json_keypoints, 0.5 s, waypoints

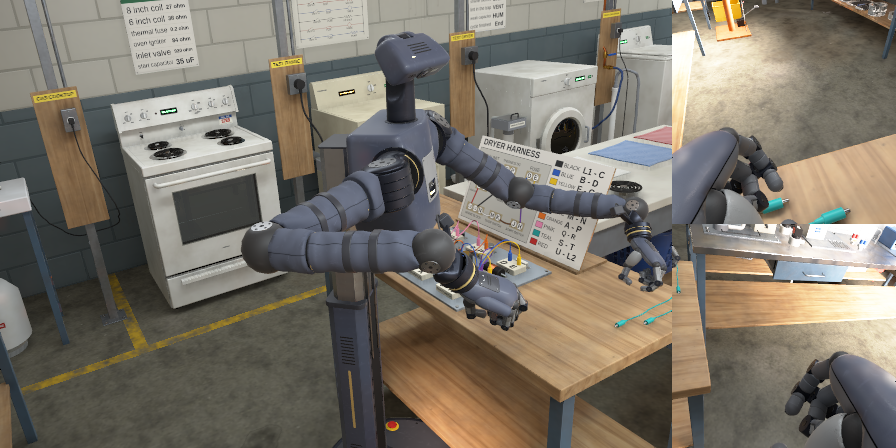R 319 -431 272, -6 34 -94, 98 17 0, 13, tips 17 27 107, 17 67 108, 7 43 74, -10 40 66, -21 40 59. L 620 100 75, -35 -40 -85, -77 64 1, 14, tips 17 -27 107, 17 -67 108, 6 -44 74, -10 -41 66, -21 -39 59. Base. Camera 407 -1381 865, -34 86 -38, 94 34 -8
{"right": {"points": [326.4, -471.6, 385.0, 303.1, -433.7, 272.3, 335.7, -427.9, 272.4], "thumb": [17.2, 27.2, 106.8], "index": [17.2, 67.4, 107.6], "middle": [6.7, 43.1, 74.1], "ring": [-9.8, 39.9, 65.8], "little": [-21.1, 39.5, 59.3]}, "left": {"points": [661.2, 148.2, 177.0, 606.8, 111.0, 75.3, 632.5, 89.4, 75.0], "thumb": [16.9, -26.7, 106.6], "index": [17.2, -67.0, 107.7], "middle": [6.1, -43.7, 73.8], "ring": [-10.0, -40.6, 66.0], "little": [-21.0, -39.0, 59.4]}, "base": [0.0, 0.0, 0.000]}

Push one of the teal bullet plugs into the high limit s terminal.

{"right": {"points": [325.8, -471.1, 385.3, 302.5, -433.1, 272.7, 335.2, -427.3, 272.8], "thumb": [16.9, 26.9, 106.2], "index": [17.2, 67.3, 107.5], "middle": [6.6, 43.7, 73.9], "ring": [-9.8, 39.8, 65.7], "little": [-20.9, 39.6, 59.3]}, "left": {"points": [663.4, 130.7, 130.9, 607.3, 94.7, 29.7, 632.4, 71.8, 29.6], "thumb": [16.3, -27.1, 106.8], "index": [17.3, -67.6, 107.7], "middle": [6.6, -43.1, 73.9], "ring": [-10.0, -40.6, 65.6], "little": [-21.6, -39.5, 58.9]}}
